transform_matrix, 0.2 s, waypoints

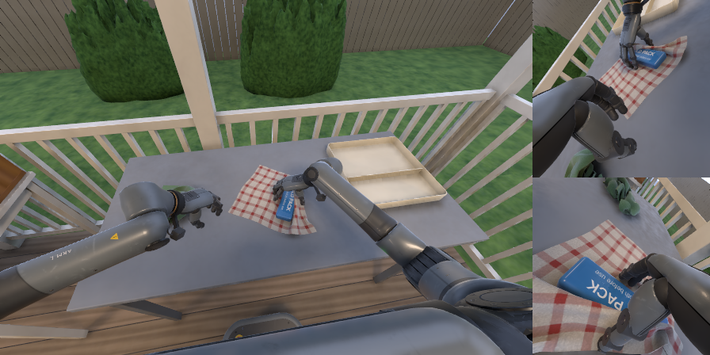R 545 -163 822, 0 1 -100, 42 91 1, 93, tips 16 -8 123, 29 102 125, 6 102 125, -18 102 121. L 439 123 941, -1 -1 -100, -70 71 0, 40, tips 17 -18 123, 26 -75 125, 6 -75 124, -15 -75 121. Base. Head -8 50. Camera 126 -11 1476, 64 -9 -77, -14 -99 0
right matrix: -0.909 0.417 -0.003 0.545 0.417 0.909 0.012 -0.163 0.008 0.010 -1.000 0.822; gripper: 0.093; thumb: 0.016 -0.008 0.123; index: 0.029 0.102 0.125; middle: 0.006 0.102 0.125; ring: -0.018 0.102 0.121
left matrix: -0.713 -0.701 -0.010 0.439 -0.701 0.713 -0.005 0.123 0.011 0.003 -1.000 0.941; gripper: 0.040; thumb: 0.017 -0.018 0.123; index: 0.026 -0.075 0.125; middle: 0.006 -0.075 0.124; ring: -0.015 -0.075 0.121
base: 0.000 0.000 0.000
head: -0.141 0.873

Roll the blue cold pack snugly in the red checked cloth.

right matrix: -0.909 0.417 -0.003 0.545 0.417 0.909 0.012 -0.163 0.007 0.010 -1.000 0.822; gripper: 0.086; thumb: 0.016 -0.002 0.124; index: 0.029 0.099 0.125; middle: 0.006 0.099 0.125; ring: -0.018 0.098 0.121
left gripper: 0.041
